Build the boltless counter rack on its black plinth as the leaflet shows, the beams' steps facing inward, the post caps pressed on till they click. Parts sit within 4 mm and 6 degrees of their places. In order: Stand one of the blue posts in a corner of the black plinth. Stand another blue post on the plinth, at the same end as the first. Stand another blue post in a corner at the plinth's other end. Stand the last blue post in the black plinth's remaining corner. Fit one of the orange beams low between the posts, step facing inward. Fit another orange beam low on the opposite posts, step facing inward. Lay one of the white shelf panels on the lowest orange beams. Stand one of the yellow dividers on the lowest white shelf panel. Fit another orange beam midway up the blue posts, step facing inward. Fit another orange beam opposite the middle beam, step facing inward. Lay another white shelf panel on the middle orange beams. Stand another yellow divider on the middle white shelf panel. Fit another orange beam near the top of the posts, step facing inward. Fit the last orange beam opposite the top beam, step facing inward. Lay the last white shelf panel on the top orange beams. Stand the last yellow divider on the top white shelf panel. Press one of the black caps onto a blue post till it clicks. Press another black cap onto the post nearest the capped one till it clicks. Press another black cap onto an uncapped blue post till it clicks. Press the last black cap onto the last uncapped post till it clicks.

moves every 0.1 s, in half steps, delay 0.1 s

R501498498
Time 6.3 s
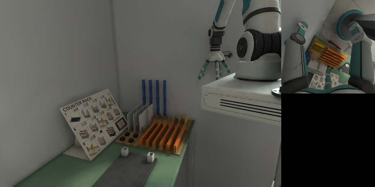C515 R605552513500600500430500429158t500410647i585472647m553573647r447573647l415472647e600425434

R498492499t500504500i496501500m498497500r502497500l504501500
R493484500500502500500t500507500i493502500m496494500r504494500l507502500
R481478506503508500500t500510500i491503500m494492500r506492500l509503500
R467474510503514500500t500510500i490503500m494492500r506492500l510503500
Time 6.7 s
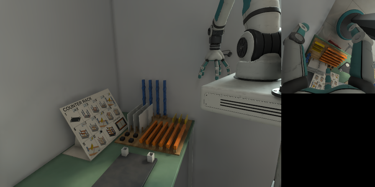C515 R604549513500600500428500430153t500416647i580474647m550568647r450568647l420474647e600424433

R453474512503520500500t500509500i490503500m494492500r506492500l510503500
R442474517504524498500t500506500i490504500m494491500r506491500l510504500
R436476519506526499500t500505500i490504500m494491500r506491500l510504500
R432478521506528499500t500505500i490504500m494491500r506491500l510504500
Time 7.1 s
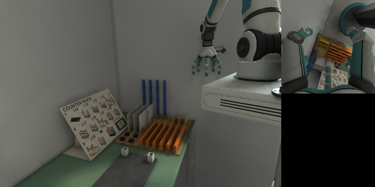C515 R591543517502600504417504445126t500427647i566479647m541556647r459556647l434479647e596424431

R432480521506528499500t500507500i490503500m493491500r507491500l510503500
R433482522504528501500t500507500i489503500m493491500r507491500l511503500
R433482522506528502500t500508500i489503500m493491500r507491500l511503500
R433482522507530500500t500508500i489503500m493491500r507491500l511503500
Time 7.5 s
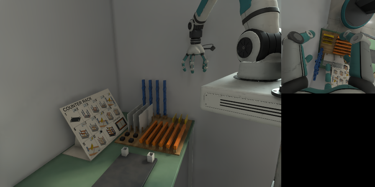C515 R576539523503600507407506465103t500435647i554482647m533546647r467546647l446482647e592425433

R433484522507530500500t500509500i489504500m493491500r507491500l511504500
R435486523506528502500t500509500i489504500m493491500r507491500l511504500
R435488526506530502500t500509500i489504500m493490500r507490500l511504500
R436490529508530503500t500510500i489504500m493490500r507490500l511504500
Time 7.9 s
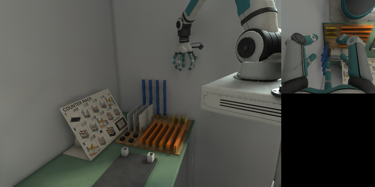C515 R563537528505599511401507484082t500445647i543486647m527537647r473537647l457486647e588426435

R436494532508530503500t500510500i488504500m493490500r507490500l512504500
R438498536508532503500t500511500i488504500m493490500r507490500l512504500
R444504541509532502500t500511499l508502499
R451512545509532502500t500511499i494502499m496495499r504495499l506502499
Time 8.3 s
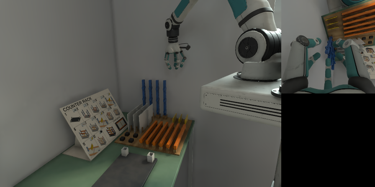C515 R548536536507599515401506509054t500458647i530491647m518526647r482526647l470490647e581430441

R458522549509530504500t500511499i496501499m497496499r503496499l504501499
R467532550509526504500t500511500l503501500
R476540545506522505500t500504498i490503496m494492496r506492496l509503496
R482546537505518504500t500518491i471509483m483476483r517476483l529509483
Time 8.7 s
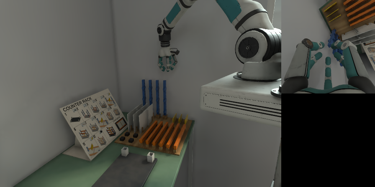C515 R539542547509598519405502531038t500471646i525492646m515521646r485521646l475492646e575438450

R488548526506514502500t500501501i500500501m501501501r499501501l500500501
R492548517504508501500
R497542508502504501500t500495503i509498505m505506505r495507505l491498505
R500534503t500499502i508498503m504506503r496506503l493498503
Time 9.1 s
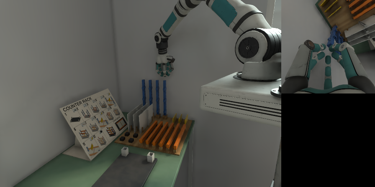C515 R536554553509597520408501540031t500474646i520493645m513518645r487518645l480493645e570446459

R503520500i504499501m502503501l496499501
Rt500500501
hold
R501498498
hold
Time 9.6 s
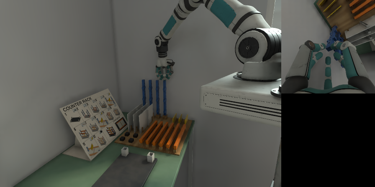C515 R536557553509597521408500540035t500475647i524492646m515521647r485521647l476492646e570447460

R501510498
R501524498
R501534498
R501538498
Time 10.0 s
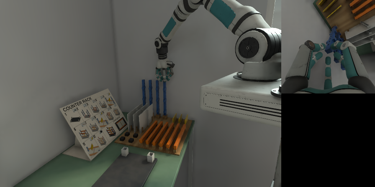C515 R536561553509597520408500540035t500475647i524492646m515521647r485521647l476492646e569448461

R502528497
hold
hold
R501498498
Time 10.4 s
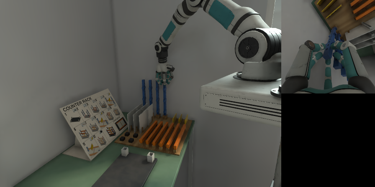C515 R536566553509597521408500540035t500475647i524492646m515521647r485521647l476492646e568451462

hold
Rt500502500i498501500m499498500r501498500l502501500
Rt500505500i496501500m497496500r503496500l504501500
Rt500505500i496501500l504501500
Rt500505500i495501500m497496500r503495500l505501500
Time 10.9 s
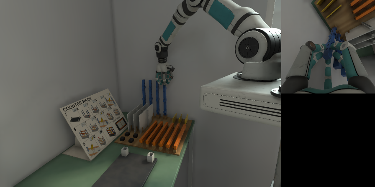C515 R536566553509597521408500540030t500478647i522493647m514519647r487519647l478493647e568451462

Rt500505500i495502500m497496500r503495500l505502500
Rt500505500i495502500m497496500r503495500l505502500
Rt500505500i495502500m497496500r504495500l505502500
Rt500505500i499500500m497496500r504495500l501500500
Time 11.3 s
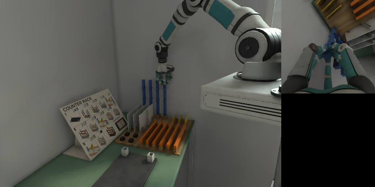C515 R536566553509597521408500540019t500484647i517494647m511514647r490514647l482494647e568451462

Rt500504497i494502496m496495496r504494496l507502496
Rt500511493i484505490m490486490r510486489l517505490
Rt500518488i475508483m486479483r514479482l525508483
Rt500519488i474508483m488480484r513478482l526508482
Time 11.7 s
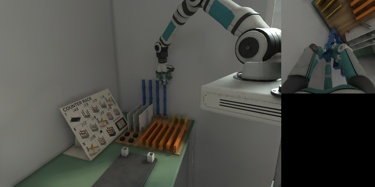C515 R536566553509597520408500540013t500485646i516495646m507512645r493512646l484495646e568451462

Ri475508483m489481485r512479483
R501496498
Rm490481486r511479484
Rm491481486
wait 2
Ri475507483m491480486r510478484l526506482
R504496498
R504494498
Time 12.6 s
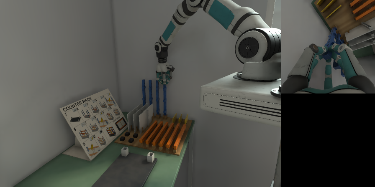C515 R536566553509598520408500540011t500485646i515495646m507511645r493511646l485495646e568451462

hold
Rt500519488m492480486r509478484
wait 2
R501482498m493480487r508478484
R501456498
